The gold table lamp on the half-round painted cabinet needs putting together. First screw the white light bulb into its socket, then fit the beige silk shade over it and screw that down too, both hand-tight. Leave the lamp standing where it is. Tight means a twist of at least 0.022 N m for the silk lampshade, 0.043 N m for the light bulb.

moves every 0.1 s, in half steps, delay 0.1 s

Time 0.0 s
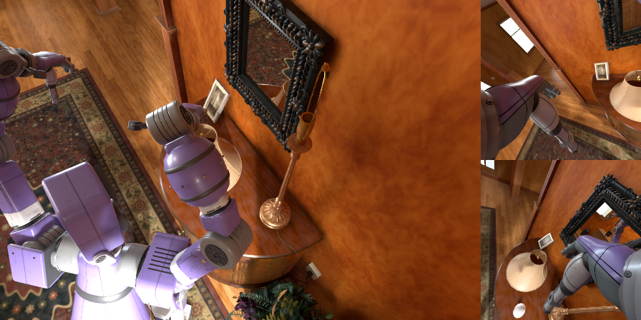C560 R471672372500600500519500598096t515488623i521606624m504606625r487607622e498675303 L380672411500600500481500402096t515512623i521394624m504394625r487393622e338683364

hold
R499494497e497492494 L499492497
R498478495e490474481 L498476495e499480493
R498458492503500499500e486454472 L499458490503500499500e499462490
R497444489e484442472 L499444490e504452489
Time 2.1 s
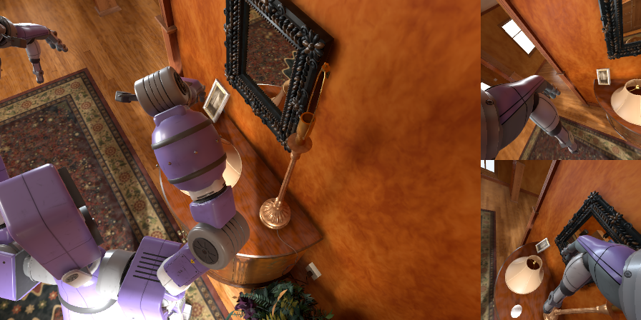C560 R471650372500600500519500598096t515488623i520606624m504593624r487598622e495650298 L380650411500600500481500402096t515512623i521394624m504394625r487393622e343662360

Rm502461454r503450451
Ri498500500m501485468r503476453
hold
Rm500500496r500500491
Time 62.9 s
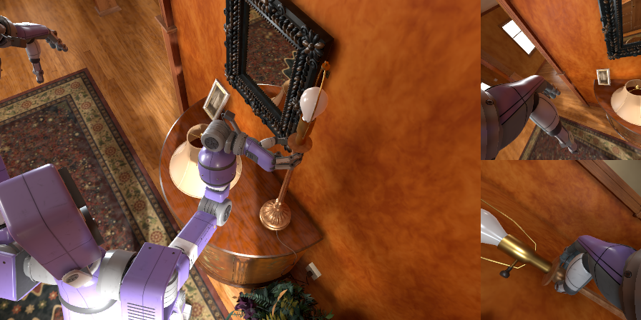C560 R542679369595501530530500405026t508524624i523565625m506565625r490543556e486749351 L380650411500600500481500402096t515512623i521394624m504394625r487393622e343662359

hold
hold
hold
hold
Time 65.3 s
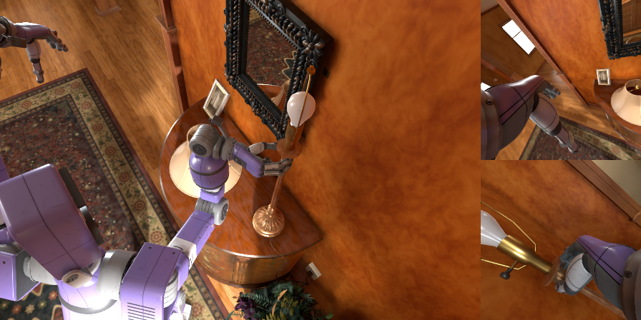C560 R535677363595500530530500405026t507524624i522565625m506566625r490543556e483750352 L380650411500600500481500402096t515512623i521394624m504394625r487393622e343662359

hold
hold
hold
hold
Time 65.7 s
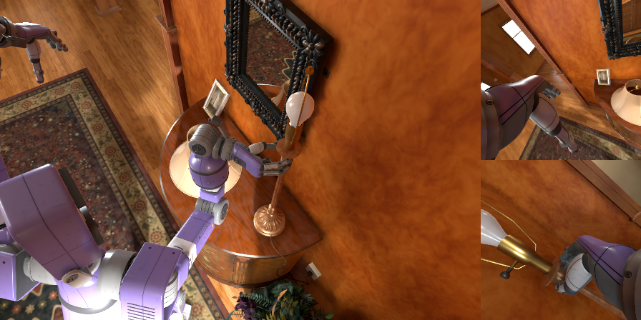C560 R535677363595500530530500405026t507524624i522565625m506566625r490543556e483749352 L380650411500600500481500402096t515512623i521394624m504394625r487393622e343662359

hold
hold
hold
hold
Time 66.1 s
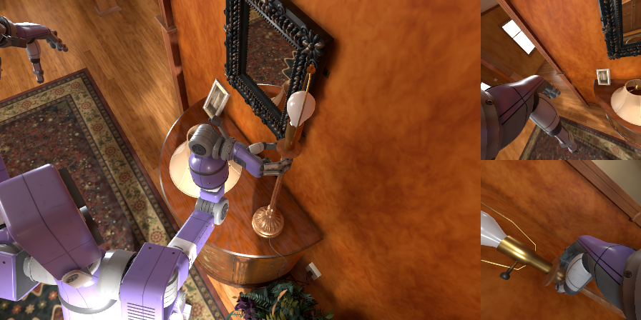C560 R535677363595500530530500405026t507524624i522565625m506566625r490543556e483749352 L380650411500600500481500402096t515512623i521394624m504394625r487393622e343662359

hold
hold
hold
hold
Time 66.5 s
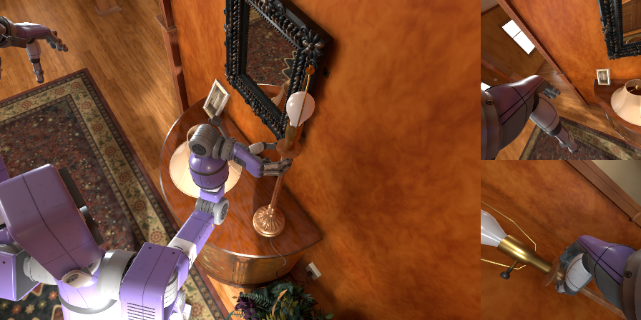C560 R535677363595500530530500405026t507524624i522565625m506566625r490543556e483749352 L380650411500600500481500402096t515512623i521394624m504394625r487393622e343662359

hold
R497494498
hold
R495496497
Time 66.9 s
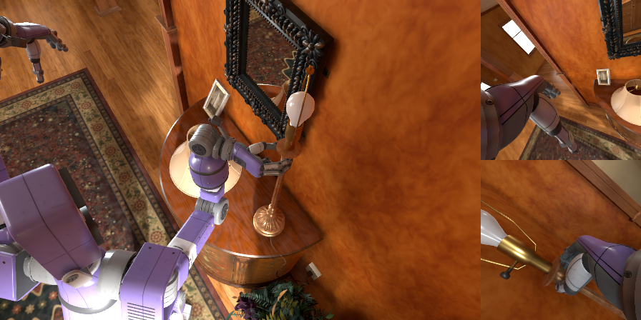C560 R535677363595500530530500405026t507524624i522565625m506566625r490543556e483749352 L380650411500600500481500402096t515512623i521394624m504394625r487393622e343662359

R495496497499500497500
R495498497
R496496495
R495498497
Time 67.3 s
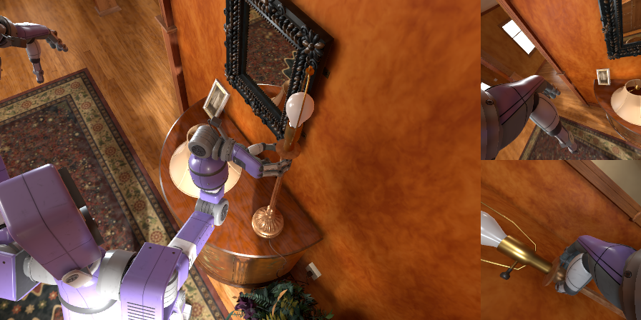C560 R534678363595500530530500405026t507524624i522565625m506566625r490543556e483750352 L380650411500600500481500402096t515512623i521394624m504394625r487393622e343662359

R497500498
R497500498
R498500499
R498502499
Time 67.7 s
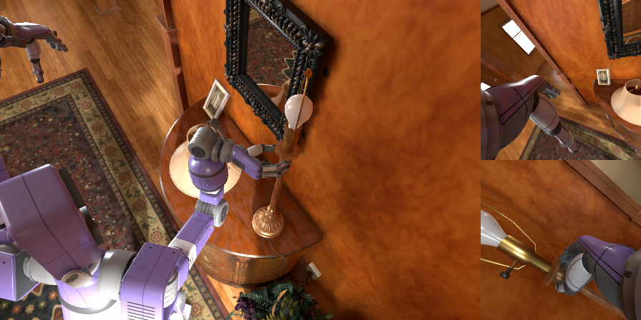C560 R534678362595499530530500405026t507524624i522565625m506566625r490543556e483751351 L380650411500600500481500402096t515512623i521394624m504394625r487393622e343662359

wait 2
R499500502
hold
R499500502t507524494
hold
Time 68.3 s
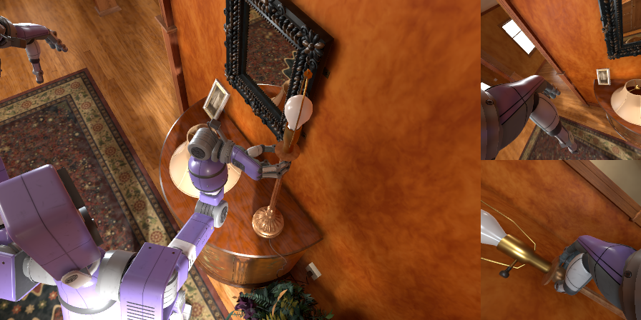C560 R534679362595499530530499405026t509524624i523565625m506566625r490543556e483752351 L380650411500600500481500402096t515512623i521394624m504394625r487393622e343662359

R499498502
R500496500
R500492500
R500490500502500501500
R499490502
hold
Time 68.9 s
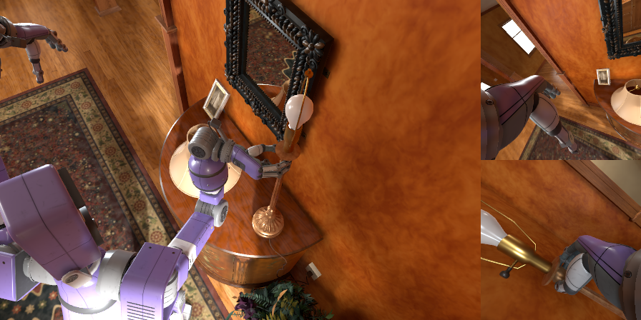C560 R534679363595500530530500405026t508524624i523565625m506566625r490543556e483751351 L380650411500600500481500402096t515512623i521394624m504394625r487393622e343662359

R497492501
R497496501
R497498501
R498502499
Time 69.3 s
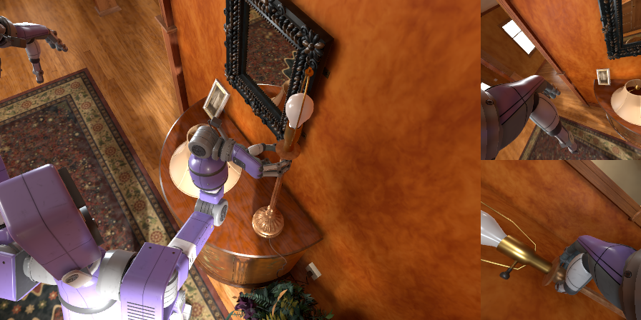C560 R534678363595500530530500405026t507524624i523565625m506566625r490543556e483751352 L380650411500600500481500402096t515512623i521394624m504394625r487393622e343662359

hold
R500504500
hold
hold
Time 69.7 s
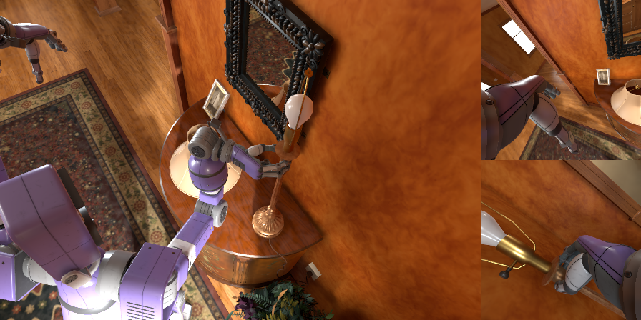C560 R534679363595499530530500405026t508524624i523565625m506566625r490543556e483752351 L380650411500600500481500402096t515512623i521394624m504394625r487393622e343662359

hold
R501502503499498502500
R501502503501496503500
R503500502501494503500t505523493i498488496
R504500500501494503500
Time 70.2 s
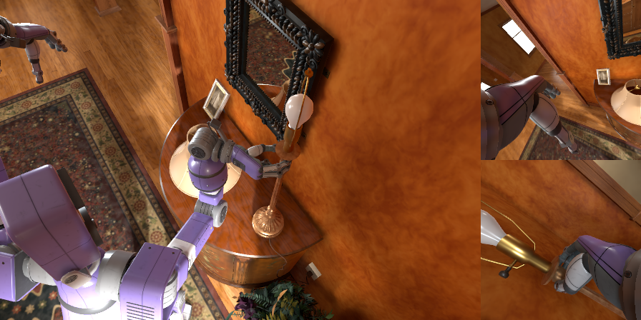C560 R534679363595500531531500405026t509525624i524566625m506566625r490543556e483752351 L380650411500600500481500402096t515512623i521394624m504394625r487393622e343662359

R505502496502496501500
R504504493502496501500
R503504490502498501500
R503504490503500502500
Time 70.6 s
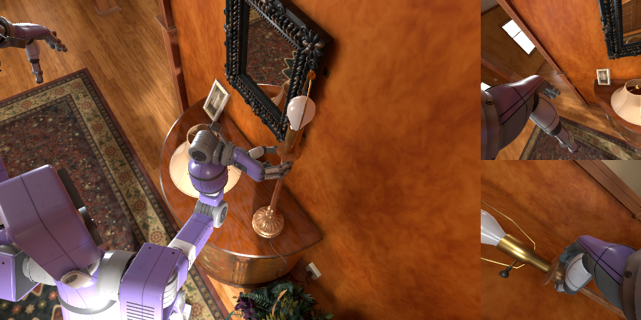C560 R535679362594500534534501406026t509525624i524566625m506566625r490543556e483752351 L380650411500600500481500402096t515512623i521394624m504394625r487393622e343662359

R505504491
R506504494
hold
hold
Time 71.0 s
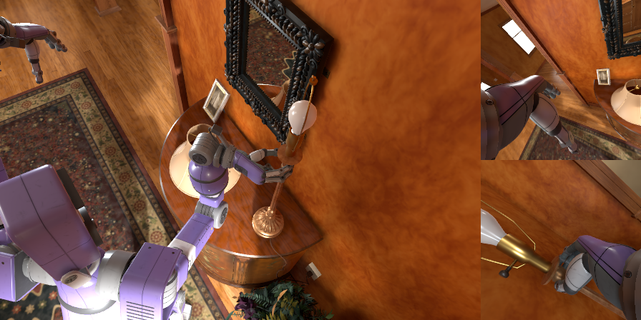C560 R535679360594500534534502406026t509525624i524566625m506566625r490543556e483753350 L380650411500600500481500402096t515512623i521394624m504394625r487393622e343662359

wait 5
R502496501500500500500
hold
hold
hold
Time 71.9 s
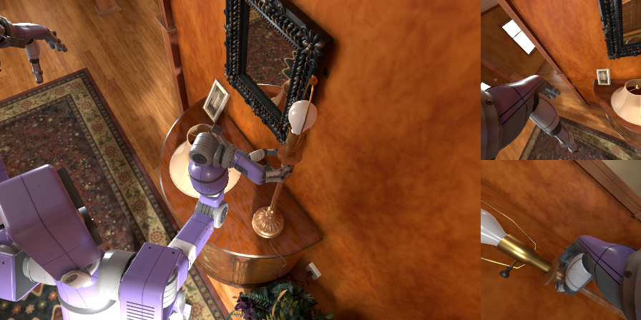C560 R535679360594501534534502406026t508525624i523566625m506566625r490543556e483752351 L380650411500600500481500402096t515512623i521394624m504394625r487393622e343662359

hold
R500494500
hold
hold
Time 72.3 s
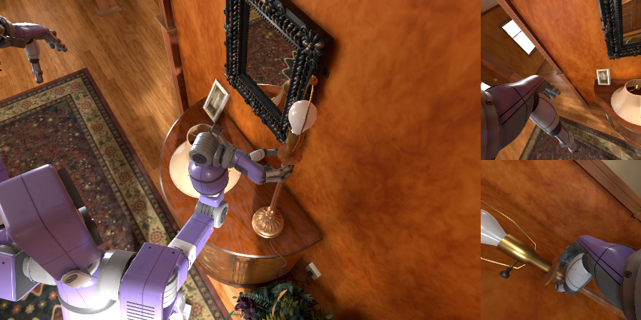C560 R535679360594501534534502406026t508525624i523565625m506566625r490543556e483752351 L380650411500600500481500402096t515512623i521394624m504394625r487393622e343662359

hold
hold
R498494499
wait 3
R498502499500500500500t504516496i500492498m500492497
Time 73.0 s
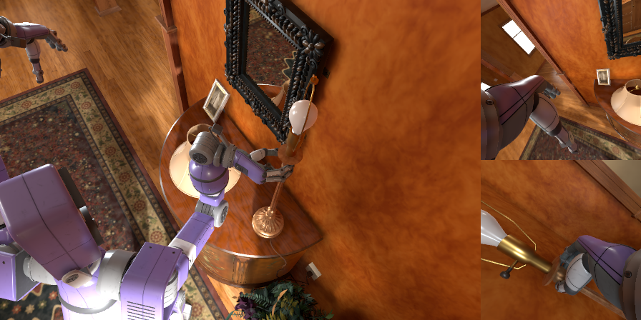C560 R535679360594501534534502406026t507525624i522565625m506566625r490543556e483752351 L380650411500600500481500402096t515512623i521394624m504394625r487393622e343662359

R500506500t501505499i500498499m500497499
R500510500t500499500i500501500m500501500
Rt500499500i499502500m500501500
Rt500498500i499502500m500502500
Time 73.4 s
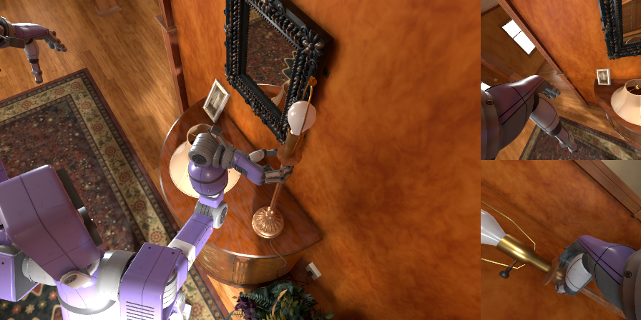C560 R535679359594500534534503406029t507523624i523567625m506567626r490543556e483752350 L380650411500600500481500402096t515512623i521394624m504394625r487393622e343662359

Rt500498500i499501500m500502500
Rt502494500i500505500m500507500r500499502
Rt504490501i501512500m500511500r500499505
R500500500t506489501i501515500m500513500r500499506
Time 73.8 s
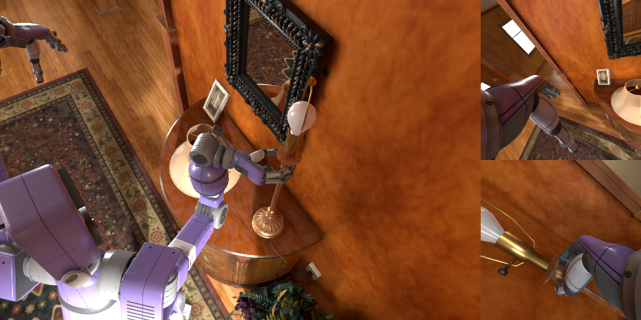C560 R535680360594501534534502406038t508519624i522572625m506572626r490542557e483753350 L380650411500600500481500402096t515512623i521394624m504394625r487393622e343662359

Ri501509500r500499505
Rt504497500r500499505
Rr500499504
R497500498t501499500
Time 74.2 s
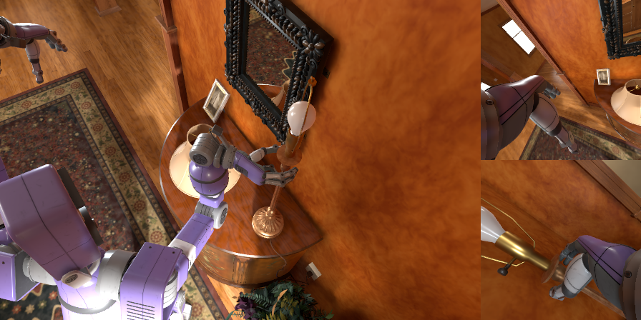C560 R536680360594501534534502406058t514510624i523584626m506583626r490541564e483753350 L380650411500600500481500402096t515512623i521394624m504394625r487393622e343662359

R481500494
R461500487i500501500m500501500r500500501
R441500478
R428500473502500501500t501499500m500502500
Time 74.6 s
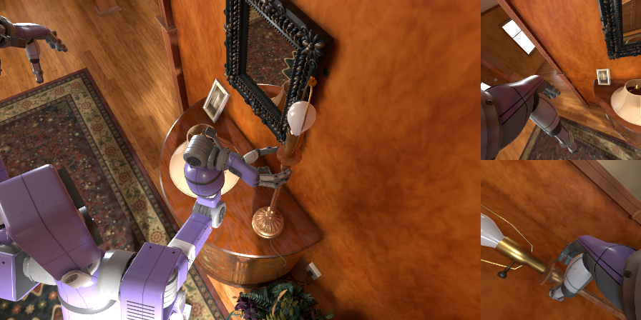C560 R530680358594501534534502406059t514509624i524584626m506584626r490540566e481753351 L380650411500600500481500402096t515512623i521394624m504394625r487393622e343662359

R420500471i500501500
R425500474e470496513
R438500479t500499500
R456500484
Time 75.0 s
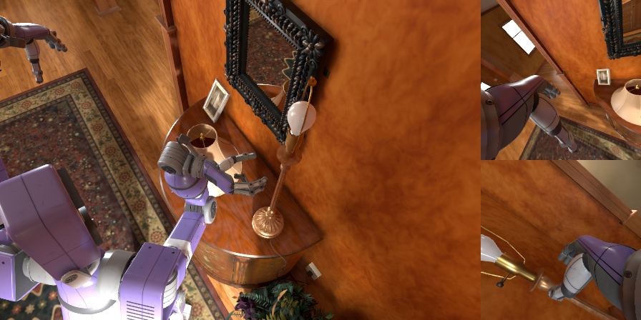C560 R514680352594501534534503406061t515509625i524585626m506585625r490540566e474754353 L380650411500600500481500402096t515512623i521394624m504394625r487393622e343662359

R475498491
hold
hold
hold
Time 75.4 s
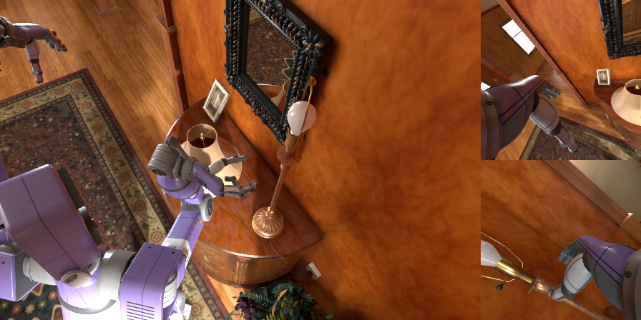C560 R510680350594501534534503406062t515508625i524585626m506585625r490540566e471753354 L380650411500600500481500402096t515512623i521394624m504394625r487393622e343662359

hold
R500500500
R502502501
hold
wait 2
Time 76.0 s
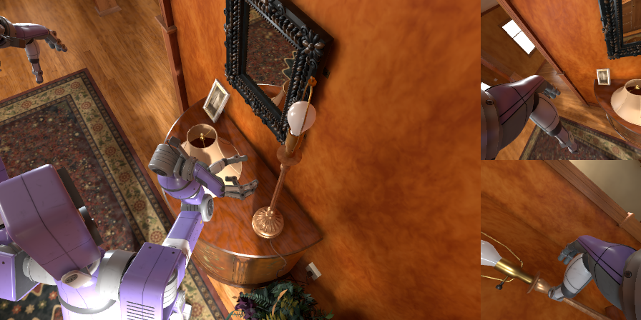C560 R510680351594501534534503406062t515508625i524585626m506585625r490540566e471753354 L380650411500600500481500402096t515512623i521394624m504394625r487393622e343662359

R492502523490490497500t500501500m500499500
R481504546480480491500t500502500i500498500m500498500
R468508572469472485500t500505500m500497500r500500499
R462512587463466484500t500502500r500499500e487532483
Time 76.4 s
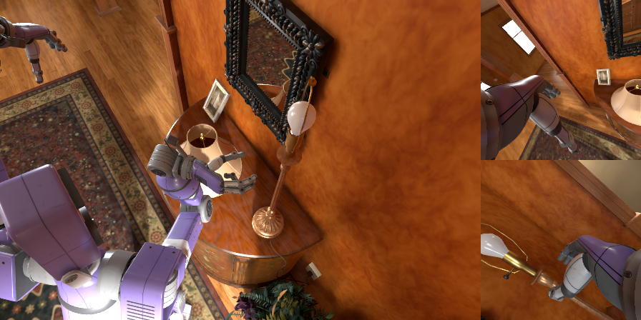C560 R508681356591501540540495409061t515509625i524585626m506584626r490540566e470755353 L380650411500600500481500402096t515512623i521394624m504394625r487393622e343662359

R458518594461462484500t500503500i500499500m500498500e488532481
R454524593460460486500t500509499i500495500m500495499r500500498e486530480
R450530589460462486500t500502500i500496500m500497500r500501500
R445536584458464485500t500505500i500496500m500496500r500501499
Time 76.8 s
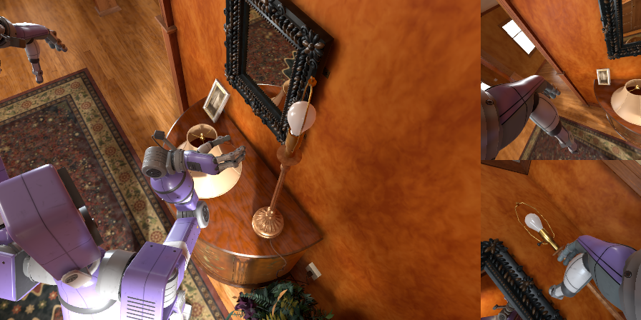C560 R499685375578506562560466428052t515514624i524582626m506581625r490540566e467762350 L380650411500600500481500402096t515512623i521394624m504394625r487393622e343662359

R444544583455464486500t500499500m500499500r500500501
R446548575457464487500t500505500i500497500m500498500e495522484
R443554571457464487500t500501500m500498500e520512486
R444558567454466488500t500504500i500497500m500497500e522508490
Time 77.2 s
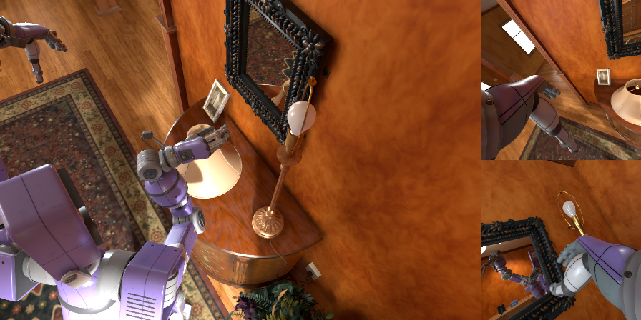C560 R486694393561520576570442459045t515517624i524578626m506578625r490540566e464768346 L380650411500600500481500402096t515512623i521394624m504394625r487393622e343662359

R444562562451466486500t500511498i500493499m500494499r500500498e509510489
R444568558449466485500t500502500i500496500m501497500r500500501e498514487
R448568551450468483500t500504500i500497500m500497500r499500500e500512488
R453568542451470481500t500496501m500500501r500500501e503508490
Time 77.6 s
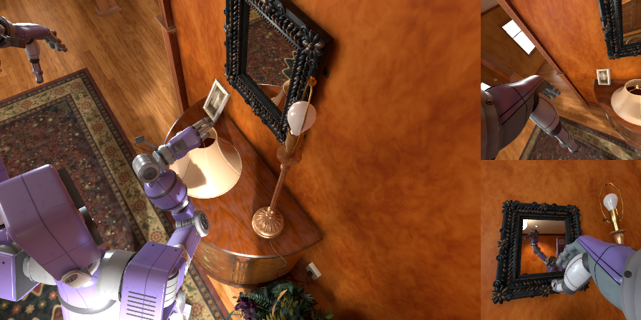C560 R474708407546542578568427500032t515525623i523572625m506573625r490540565e466770343 L380650411500600500481500402096t515512623i521394624m504394625r487393622e343662359

R460568535449470480500e507506492
R467568530449472480500e508504493
R474570522452474480500i500501500e513506489
R480574511460476482500e517512482
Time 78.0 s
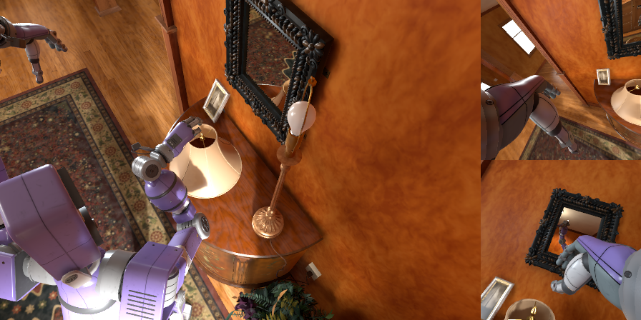C560 R465723414538564567553426541035t515522624i523571625m506573626r490540566e467771341 L380650411500600500481500402096t515512623i521394624m504394625r487393622e343662359

R486576497473484487500e518526469
R493574484487492495500e515534458
R498560483
R499544486
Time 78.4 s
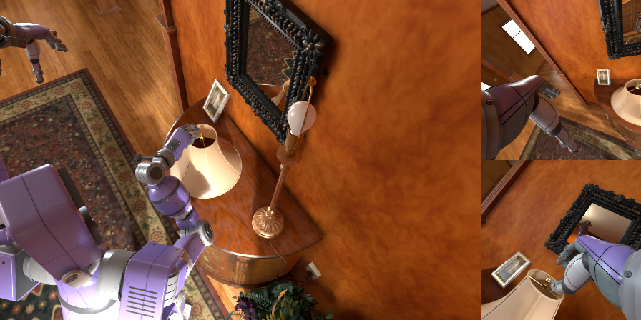C560 R461739414537573557540432561036t515521624i524572625m506573626r490540566e471776335 L380650411500600500481500402096t515512623i521394624m504394625r487393622e343662359

R499522493
hold
R500500500
hold
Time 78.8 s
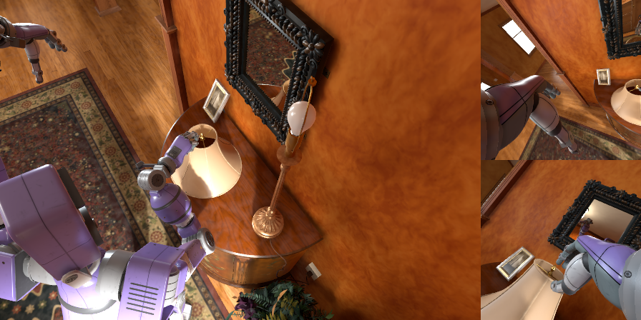C560 R461745412537573557540432562036t515521624i524572625m506573626r490540566e472780330 L380650411500600500481500402096t515512623i521394624m504394625r487393622e343662359

R500502500t500501500i500499500m500499500
R500512500e517496498
R502524501e532494493
R503534502t500501500i500499500m500499500e525502484
R502540501e510510478
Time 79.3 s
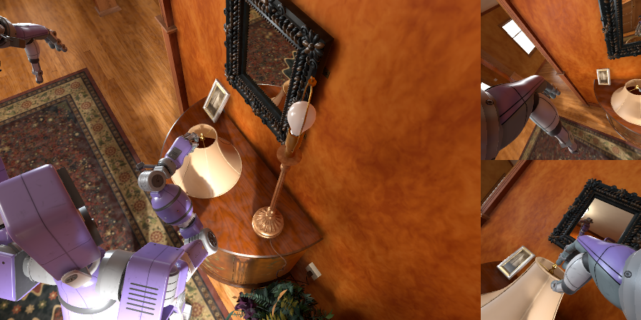C560 R461748412537573557540432562034t515522624i523571625m506572626r490540566e475779330 L380650411500600500481500402096t515512623i521394624m504394625r487393622e343662359

R498542499t500505499i500498499m500497499e505514475
R500538500t500501500i500499500m500499500e504510477
R500530500e503508483
R500524500e502506488
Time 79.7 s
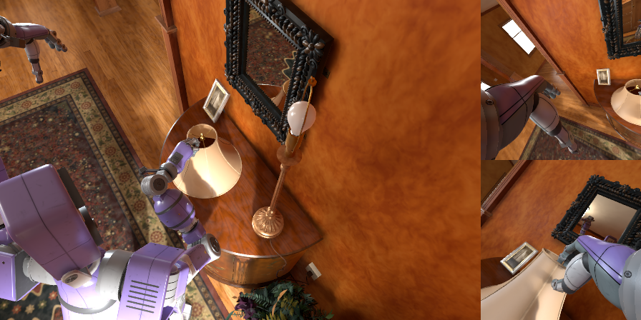C560 R461756412537573557540432562029t516525624i523570625m506570625r490540566e477781325 L380650411500600500481500402096t515512623i521394624m504394625r487393622e343662359

hold
R500504500
hold
Rt500505500m500494500
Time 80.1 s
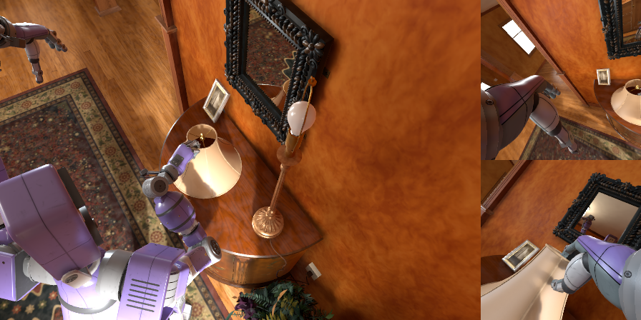C560 R461759412537573557540432562031t515524624i524571626m506570626r490540566e477782323 L380650411500600500481500402096t515512623i521394624m504394625r487393622e343662359

hold
Rm500494500
Rt500504500m500494500
Rt500499500m500494500
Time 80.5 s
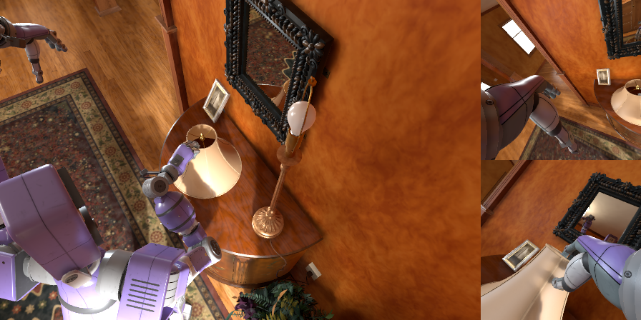C560 R461759412537573557540432562024t515528624i524571625m506564626r490540566e477782323 L380650411500600500481500402096t515512623i521394624m504394625r487393622e343662359

Rt499500500m500499500
Rt500505498i500497499m500498498
Rt501510497i500495499m500497497r500500497
Rt501512497i500495499m500495498
Rr500500497
Ri499496499r500500497
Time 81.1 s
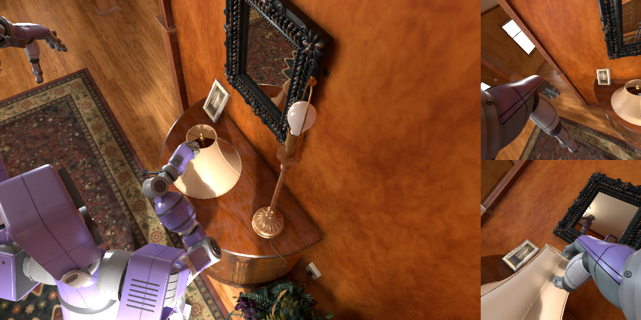C560 R461759412537573557540432562019t515531623i524569625m506561624r490540564e477782323 L380650411500600500481500402096t515512623i521394624m504394625r487393622e343662359

R500500500501502498500t501508498
Rm500496498r500500497
Rr500501497
hold
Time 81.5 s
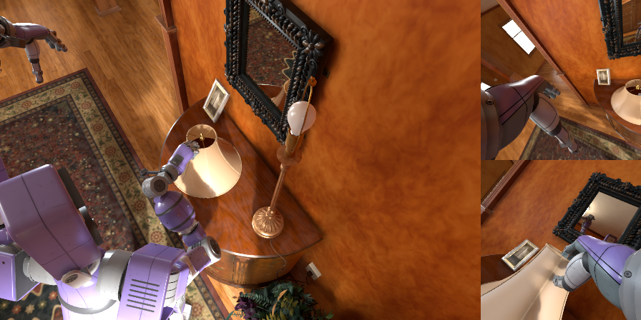C560 R461759412537573557540432562017t515532623i523568625m506561625r490540560e477782323 L380650411500600500481500402096t515512623i521394624m504394625r487393622e343662359

R500494500
R499480502r500501498
R497458505
R493440508500498500500i500497500
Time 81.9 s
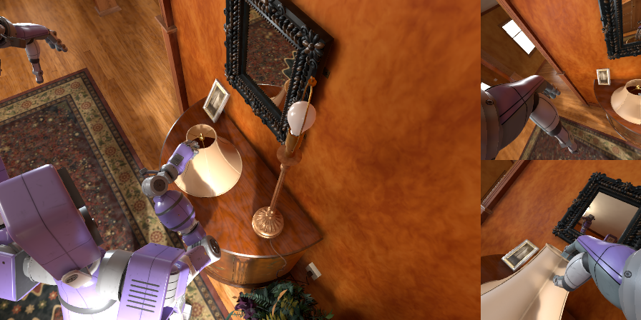C560 R461758412537574556540432562014t516533623i523566624m506559624r490541558e477782324 L380650411500600500481500402096t515512623i521394624m504394625r487393622e343662359

R478430510500494500500t500505499i500497500m500497500r500501499
R455426518499490502500e469462563
R434426523497488501500t500506498i500496499e458454570
R422430525497484501500t500507498m500497499e448452567
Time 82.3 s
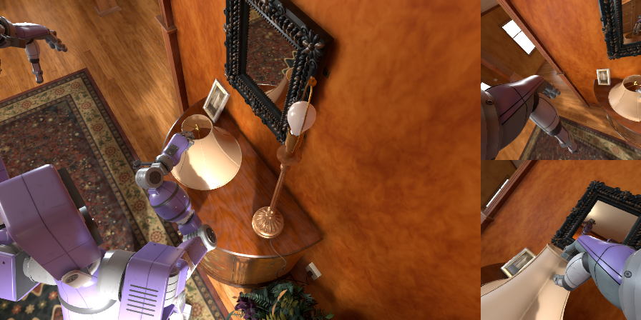C560 R456744415534574557538433564012t516535623i523565625m506558624r490543556e472776335 L380650411500600500481500402096t515512623i521394624m504394625r487393622e343662359

R414430525496482502500e442450561
R418428523496482502500m499496499e457436560
R425420522500482500500m499496498e485416563
R436416519503482499500e499410559
